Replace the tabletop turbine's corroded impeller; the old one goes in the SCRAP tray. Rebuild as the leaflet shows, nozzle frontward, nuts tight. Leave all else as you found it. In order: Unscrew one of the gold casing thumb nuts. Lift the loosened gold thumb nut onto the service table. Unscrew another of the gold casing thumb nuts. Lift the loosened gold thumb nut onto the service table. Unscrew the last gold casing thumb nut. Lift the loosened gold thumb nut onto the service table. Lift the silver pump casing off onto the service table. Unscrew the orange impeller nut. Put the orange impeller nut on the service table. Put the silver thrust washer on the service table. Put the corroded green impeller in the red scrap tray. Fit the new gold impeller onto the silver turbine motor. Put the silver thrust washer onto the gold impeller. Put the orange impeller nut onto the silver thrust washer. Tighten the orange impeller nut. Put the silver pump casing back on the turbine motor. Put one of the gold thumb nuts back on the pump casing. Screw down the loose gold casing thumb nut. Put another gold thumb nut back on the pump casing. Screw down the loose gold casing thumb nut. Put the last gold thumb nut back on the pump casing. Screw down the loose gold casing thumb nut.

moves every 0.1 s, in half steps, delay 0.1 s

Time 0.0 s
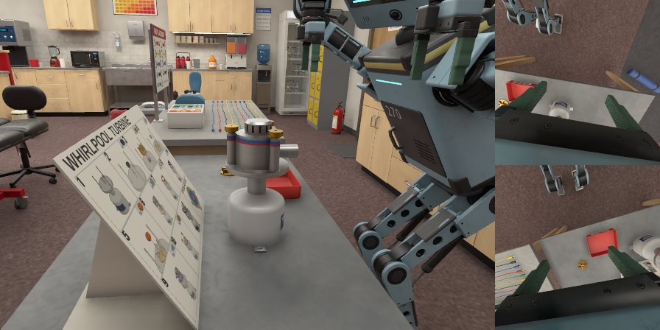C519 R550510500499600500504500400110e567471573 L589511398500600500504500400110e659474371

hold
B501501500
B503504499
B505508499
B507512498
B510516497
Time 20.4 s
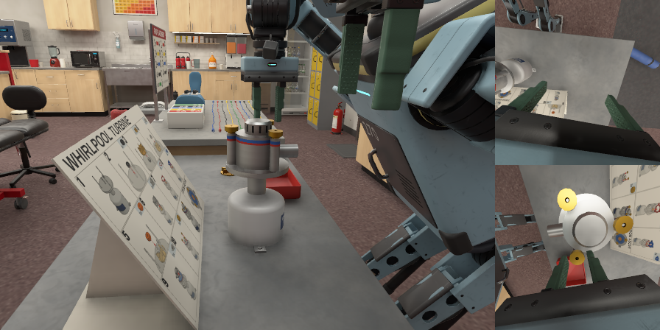C519 R514535419500600500401500483035e529463492 L531511328500600500496500400110e598474295

hold
hold
R500500500500496500481
R500500500500486500500
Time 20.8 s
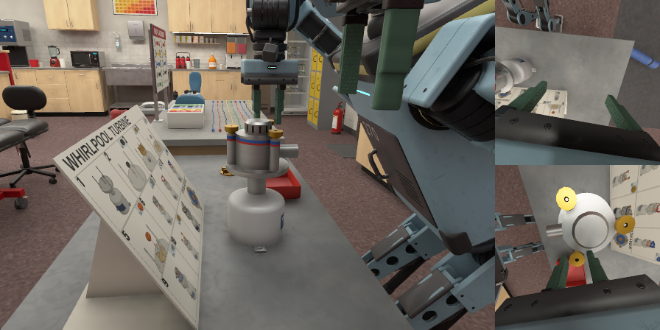C519 R514535419500600500402500483032e529463492 L531511328500600500496500400110e598474295

R498500500500452500500
R498498500500416500500e467546514
R498498500500398500500
R500498500498396500500
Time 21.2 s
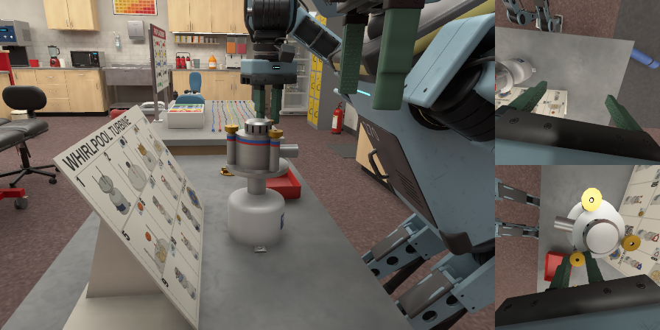C519 R514535419500600500419500441026e525468494 L531511328500600500496500400110e598474295

R500498500498396500500
R500498500498396500500e484530505
R500498500498396500500
R500498500498398500500
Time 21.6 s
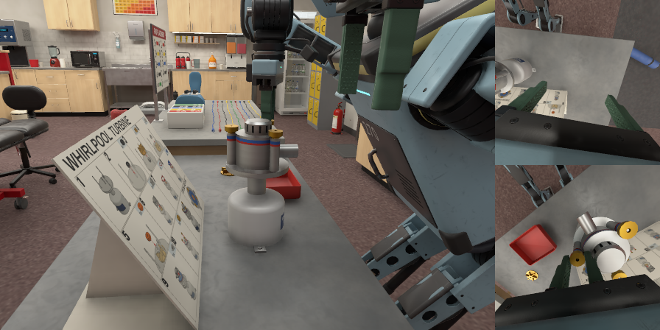C519 R514535419500600500485500401026e520477495 L531511328500600500496500400110e598474295

R500498500498396500500e488528505
R500498500498396500500
R500498500498396500500e492520501
R500498500498396500500e496510504
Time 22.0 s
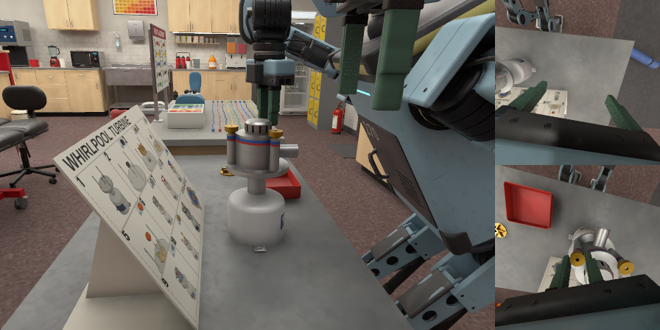C519 R514535419500600501559500419026e517483495 L531511328500600500496500400110e598474295

R500498500498396500500
R500498502498396500500e492522501
R500498502498396500500
R500498502498396500500
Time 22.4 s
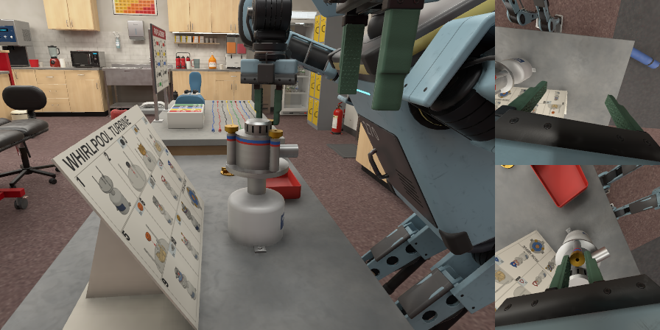C519 R514535419500600500599500485026e515487495 L531511328500600500496500400110e598474295

R500498502500396500500e494520498
R500498502500396500500
R500498502500396500500
R500498502498396500500e496516500
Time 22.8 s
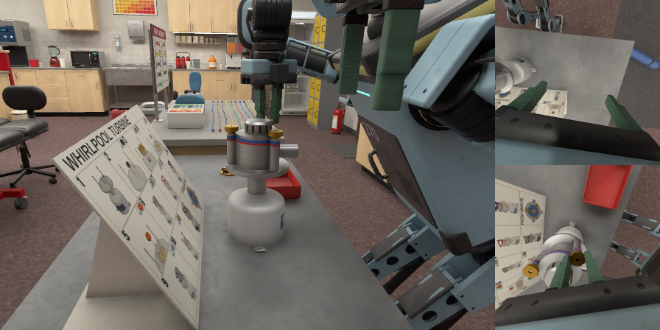C519 R514535419500600500580500560026e514492495 L531511328500600500496500400110e598474295

R500498500498396500500
R500498500498396502500e498506498
R500498500498396502500
R500498500498396502500e502492502
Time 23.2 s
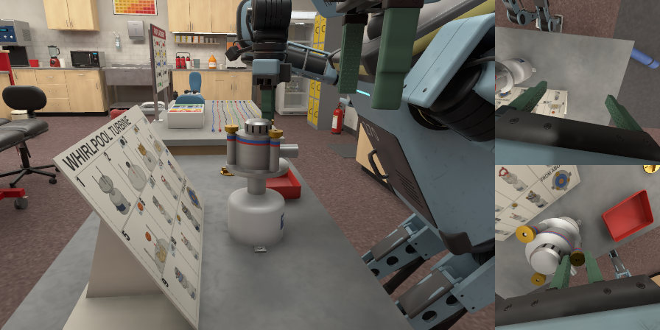C519 R514535419500600500514500599026e513496494 L531511328500600500496500400110e598474295

R500498500498396502500e504484502
R500496500498396502500
R500494500498396500500e502494502
R500492500498396500500e504486504
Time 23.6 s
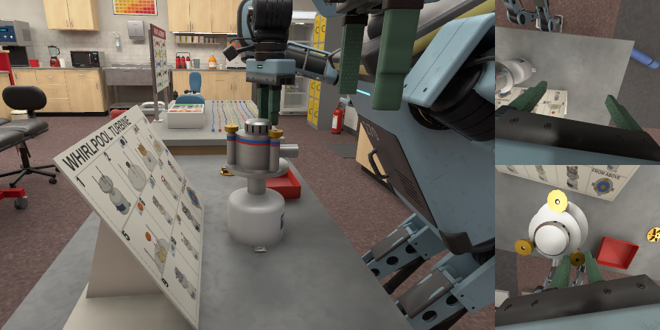C519 R514535419500600500439500580026e513496494 L531511328500600500496500400110e598474295

R500492500498396500500e500500502
R500490500498402500500e498508500
R500490500498440500500
R500490500498480500500
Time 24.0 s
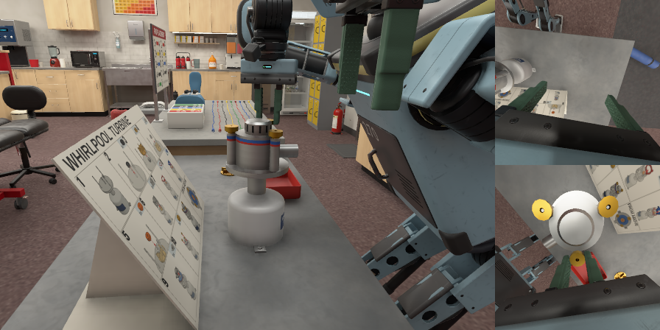C519 R514535419500600500402500519026e513495494 L531511328500600500496500400110e598474295

hold
hold
R500484500500544500510
R500478500500588500508
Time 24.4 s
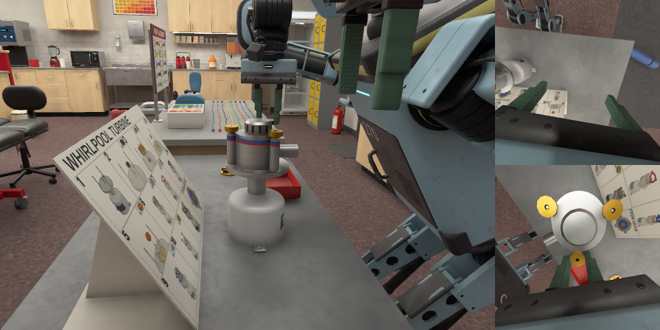C519 R514535419500600500402500520026e513496494 L531511328500600500496500400110e598474295

R502474500500604498500e510462501
R502480500502604498500e510466503
R498488500502606498500e510470505
R500498500500604498500e510472503
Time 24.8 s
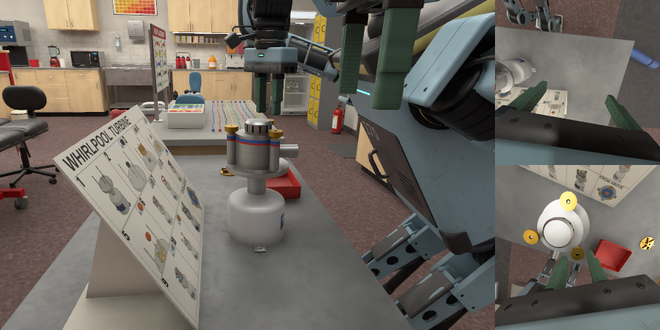C519 R514529419500600500444500583034e515489494 L531511328500600500496500400110e598474295

R500500500500604500500
R500500500502604500500
R500500500502606498500e512470499
R500500500500606500500
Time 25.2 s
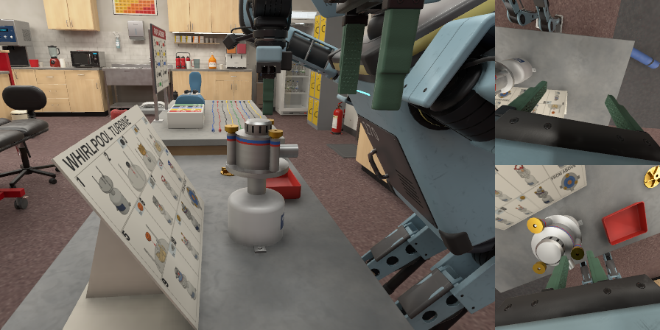C519 R514529419500600500520500598034e516484495 L531511328500600500496500400110e598474295

R500500500500606500500
R500500500500604498500e514472501
R500500500502604498500
R500498500502604500500e518466499
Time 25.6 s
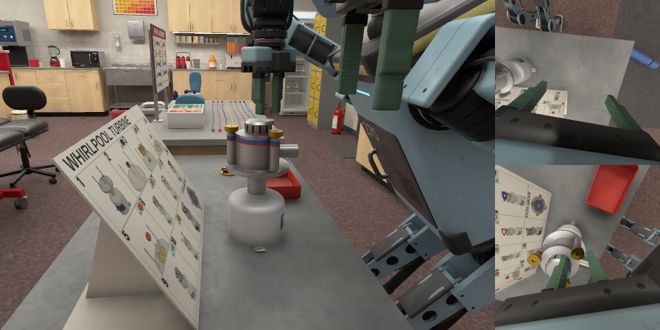C519 R514529419500600500584500554034e519477495 L531511328500600500496500400110e598474295

R500500500500606500500
R500500502500604500500e518468499
R500500502500604500500
R500500500500606500500e523466491
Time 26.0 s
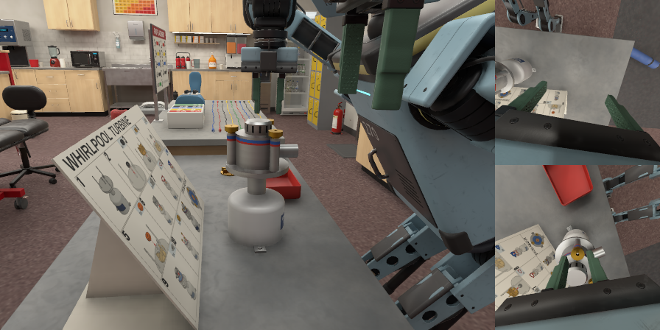C519 R514529419500600500598500478034e523471495 L531511328500600500496500400110e598474295

R500500498500602498500
R498498498500600498500e512482495
R500500500500600500500e508488497
R500502502500598500500e502498500
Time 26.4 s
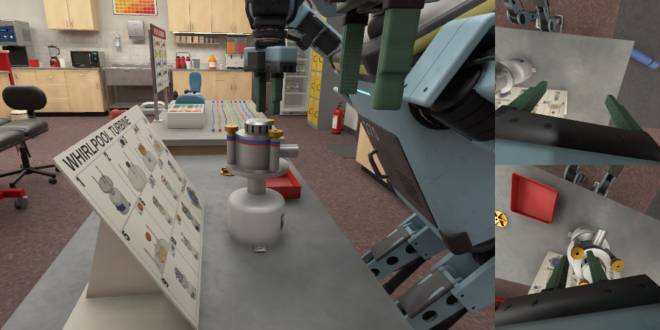C519 R514529419500600500554500416034e527465494 L531511328500600500496500400110e598474295

R500500502500598498500e500500500
R500498500500600498500e500500500
R500500500502600500500e496506500
R500500500502600500500
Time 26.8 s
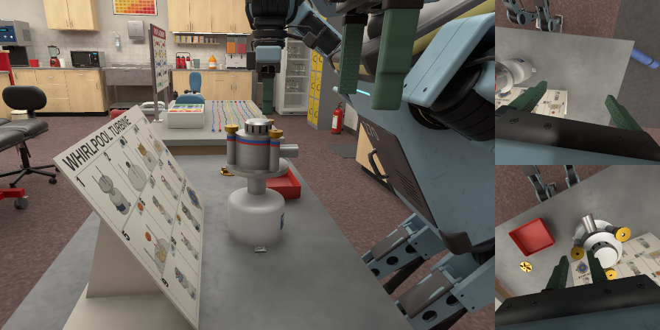C519 R514529419500600500481500402034e528464494 L531511328500600500496500400110e598474295

R500500500500600500500e500500500
R500500500500598500500
R500502500500598500500
R500498500500600500500e512484495
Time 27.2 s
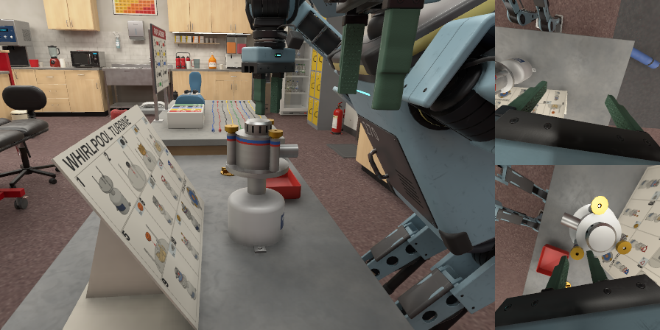C519 R514529419500600500419500441034e528464494 L531511328500600500496500400110e598474295

R500508500500582500500
R500530500500542500500
R500536500
R500520500
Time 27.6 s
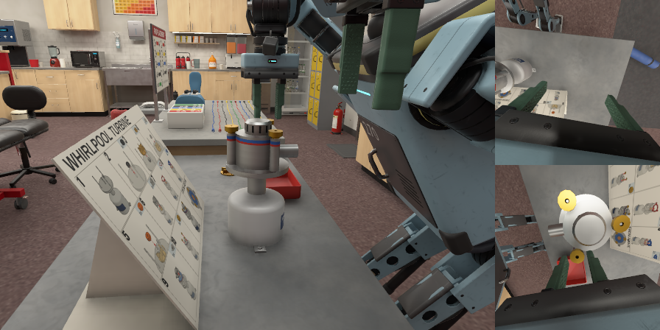C519 R514533419500600500401500484034e530462492 L531511328500600500496500400110e598474295

R500504500
hold
hold
R500500500500496500482
R500500500500486500500
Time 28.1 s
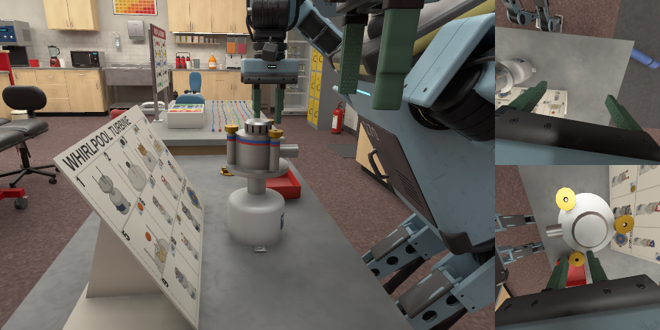C519 R514535419500600500401500484034e529462492 L531511328500600500496500400110e598474295

R498500500500452500500
R498500500500416500500e465548514
R498500500498400500500
R500500500498396500500
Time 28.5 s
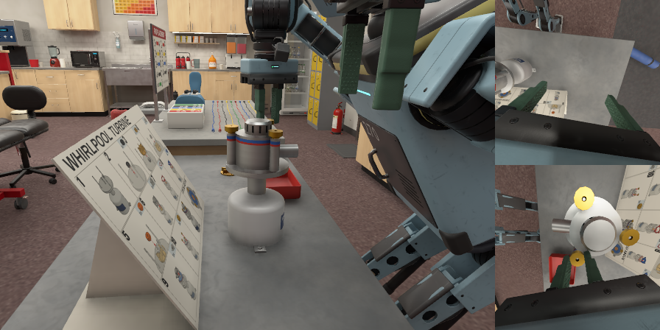C519 R514535419500600500413500451025e525468494 L531511328500600500496500400110e598474295

R500500500500396500500
R500500500500396500500e484530501
R500500500498396500500
R500500500498396500500
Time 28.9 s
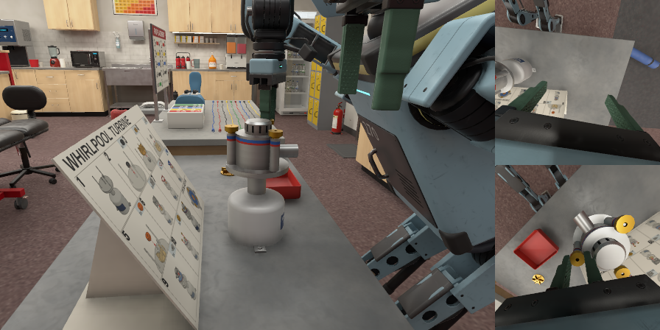C519 R514535419500600500474500404025e520476495 L531511328500600500496500400110e598474295

R500500500498396500500e488528503
R500500500498396500500
R500500500498396500500e492518499
R500500500498396500500e494514502
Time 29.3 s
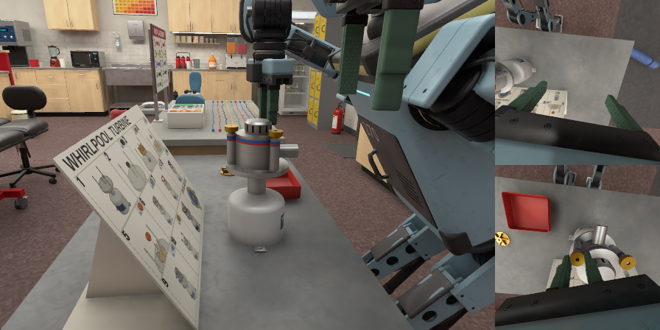C519 R514535419500600500550500413025e517483495 L531511328500600500496500400110e598474295

R500500500498396500500
R500500502498394500500e492522501
R500500502498396500500
R500500502498396500500
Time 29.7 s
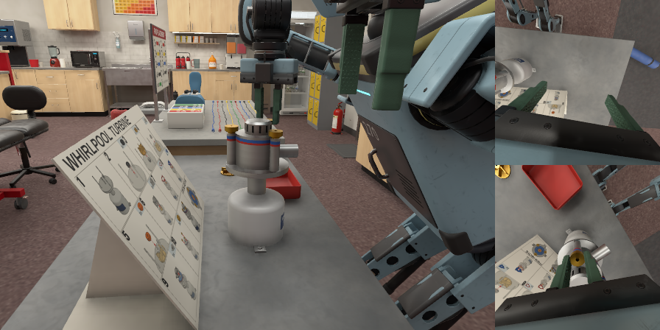C519 R514535419500600500597500475025e515487495 L531511328500600500496500400110e598474295

R500500502498396500500e492524497
R500500502498396500500
R500500502500396500500
R500500500500396502500e496516498
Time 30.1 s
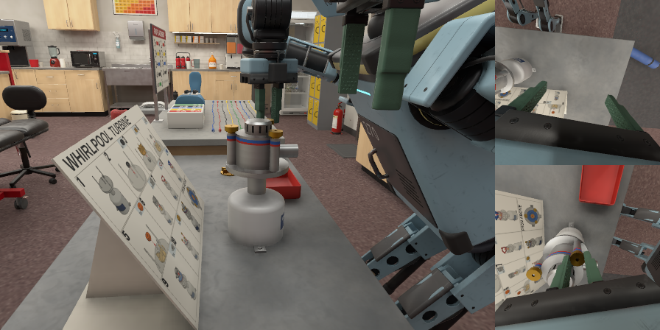C519 R514535419500600500586500551025e514492495 L531511328500600500496500400110e598474295

R500500500498396502500
R500500500498396500500e498508500
R500500500498394500500
R500500500498396502500e504486506
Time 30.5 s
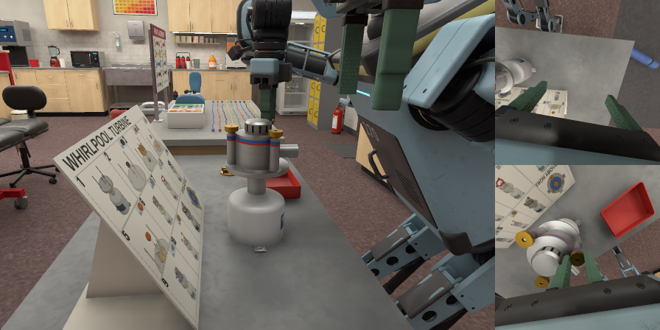C519 R514535419500600500524500597025e513496494 L531511328500600500496500400110e598474295

R500498500498396502500
R500496500498396500500e498506498
R500494500498396500500e502494502
R500494500498396500500e504486504
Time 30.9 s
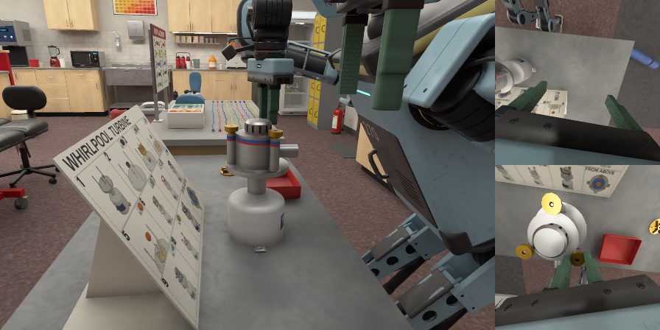C519 R514535419500600501448500585025e513495494 L531511328500600500496500400110e598474295

R500492500498396500500
R500490500498404500500e498508498
R500490500498440500500
R500490500498478500500
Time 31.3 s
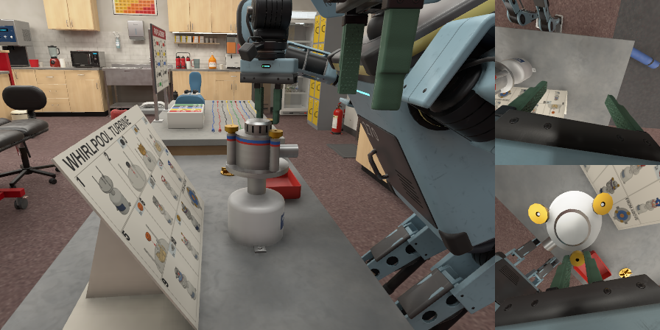C519 R514535419500600501403500525025e513496494 L531511328500600500496500400110e598474295

hold
hold
R500486500500546500510
R500480500500592500500
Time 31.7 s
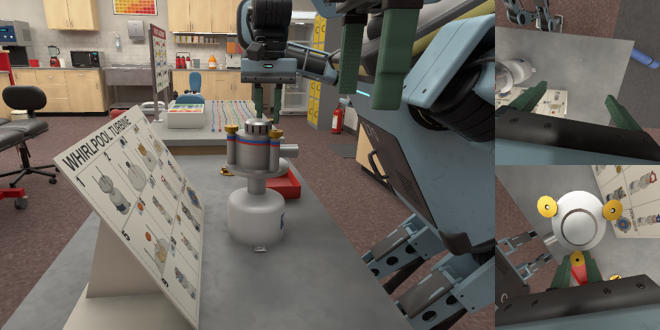C519 R514535419500600500401500516025e513496494 L531511328500600500496500400110e598474295

R500472500500608500500e510462503
R502478500500608498500e512460503
R500488500502608498500e512464503
R500498500502606498500
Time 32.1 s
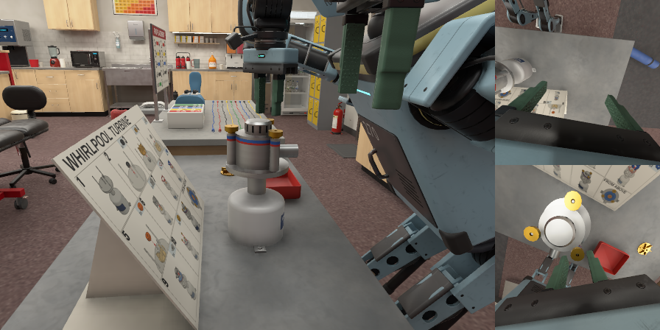C519 R514529419500600499439500579035e515489494 L531511328500600500496500400110e598474295

R500500500500608500500
R500500500500608500500e510474505
R500500500502608500500
R500500500502608500500e514468501
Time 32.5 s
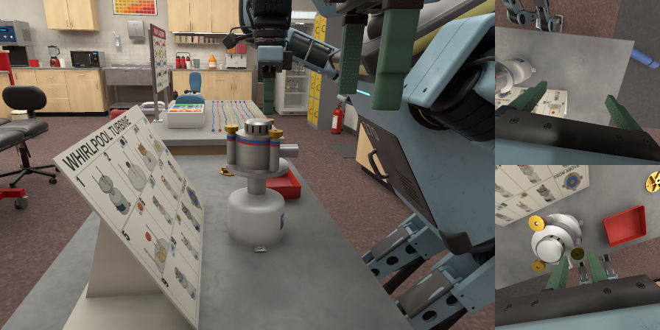C519 R514529419500600499515501599035e517483495 L531511328500600500496500400110e598474295

R500500500500608498500
R500500502500608498500e516468501
R500500502500608500500
R500500500500608500500
